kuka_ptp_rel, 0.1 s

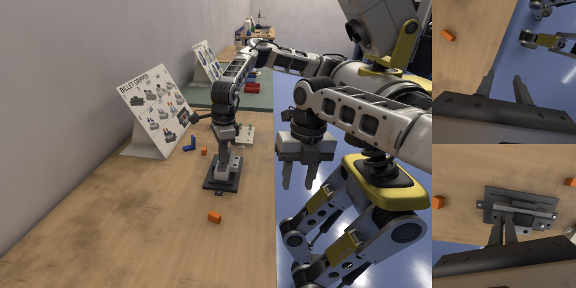R joints 104 7 -108 80 -73 76 57, 457 18 88, 0 0 -100, 22 -97 0, 6. L joints 121 68 -107 138 -73 89 -21, 289 229 152, 0 0 -100, -100 -1 0, 40. Torso joints 381. Base. Camera 466 697 507, 1 -88 -48, -100 -2 0

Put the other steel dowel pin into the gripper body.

R: PTP_REL {A1 -0.28, A2 -0.04, A3 -0.19, A4 0.01, A5 -0.23, A6 -0.29, A7 0.06}
R: GRIP(0.4)
